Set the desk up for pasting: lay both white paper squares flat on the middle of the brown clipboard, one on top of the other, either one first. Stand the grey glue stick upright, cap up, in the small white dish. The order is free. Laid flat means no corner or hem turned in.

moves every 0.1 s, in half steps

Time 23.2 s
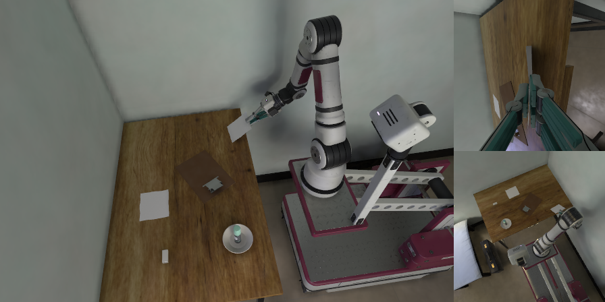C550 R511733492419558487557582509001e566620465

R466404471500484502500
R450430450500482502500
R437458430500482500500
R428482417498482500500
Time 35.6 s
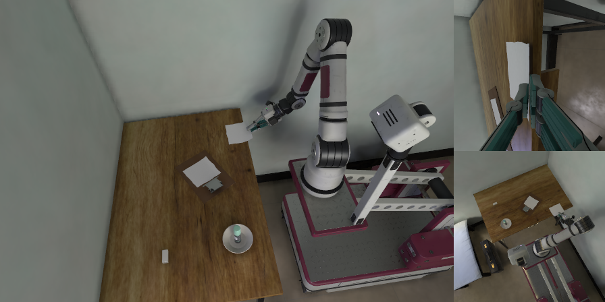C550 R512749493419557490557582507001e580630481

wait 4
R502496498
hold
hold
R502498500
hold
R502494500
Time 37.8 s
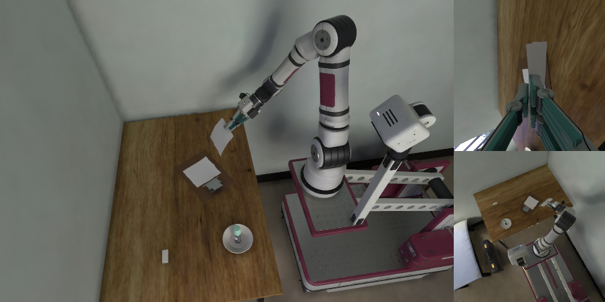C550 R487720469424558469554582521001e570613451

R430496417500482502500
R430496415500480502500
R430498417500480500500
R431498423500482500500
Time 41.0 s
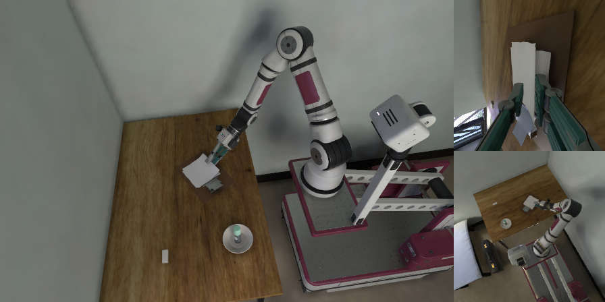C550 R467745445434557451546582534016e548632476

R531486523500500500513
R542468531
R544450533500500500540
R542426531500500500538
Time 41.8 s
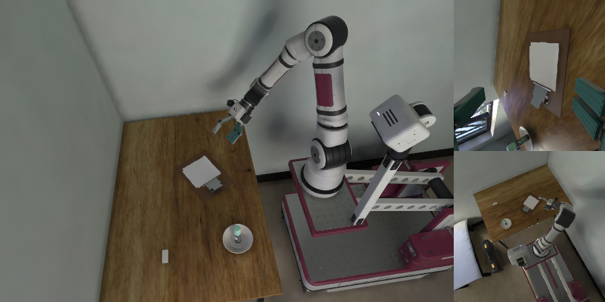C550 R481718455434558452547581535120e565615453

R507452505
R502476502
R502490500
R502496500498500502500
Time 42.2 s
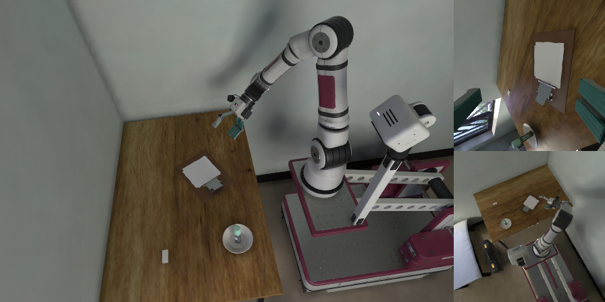C550 R482714456434558451547582534120e567612448

hold
hold
hold
hold
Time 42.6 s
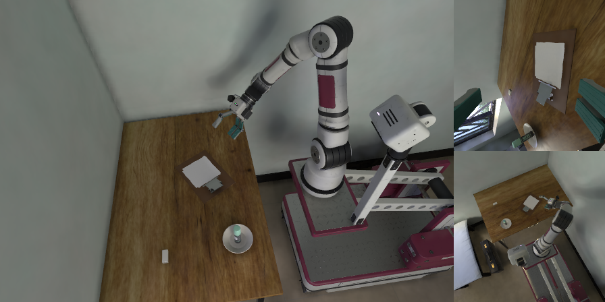C550 R482714456434557451546582534120e567613448

hold
hold
hold
hold
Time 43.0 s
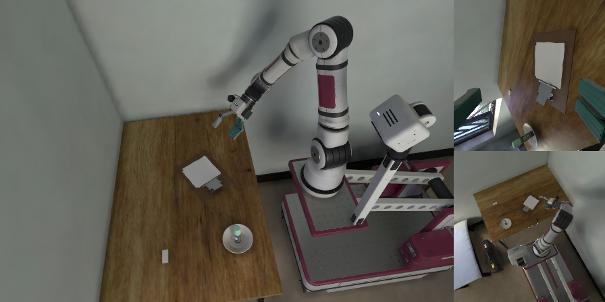C550 R482714456434557451546582534120e567613448

done
